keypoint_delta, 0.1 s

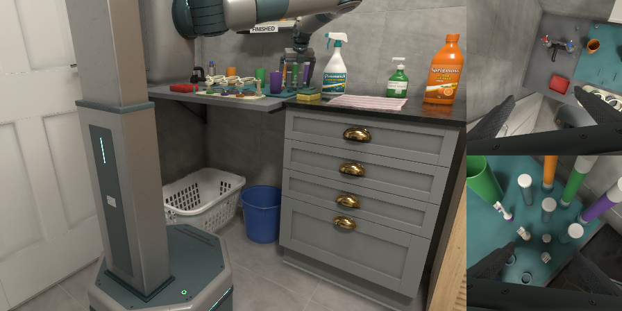R 293 174 1480, -2 92 39, 100 0 5, 125. L -227 -241 1575, -21 95 24, 95 25 -16, 128. Base. Camera 1093, 0 35 94, 100 1 0

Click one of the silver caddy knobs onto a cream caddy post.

R504507510499500500499498506 L499500500501499500501500500 B500500500
